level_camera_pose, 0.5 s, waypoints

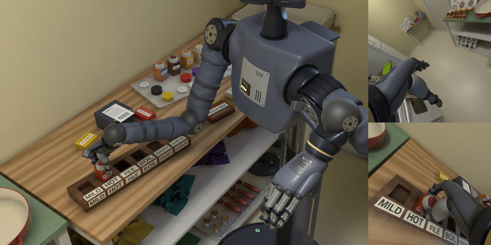R -362 1150 1262, 1 100 0, -68 0 74, 42, tips 16 17 124, 24 74 125, 7 74 125, -10 42 56, -22 42 51. L 167 774 704, 0 100 0, 85 0 52, 96, tips 15 12 123, 21 -106 124, 4 -106 125, -13 -107 122, -28 -104 102. Base. Camera 1238, -4 61 79, 100 6 0
R410788566501600500432500574042t500500500i500500500m500500500r500500500l500500500 L542694426500600500585500552096t500500500i500500500m500500500r500500500l500500500 B500500500

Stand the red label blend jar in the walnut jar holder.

R410787566501600500432501574047t500497500i500503500m500503500r500499501
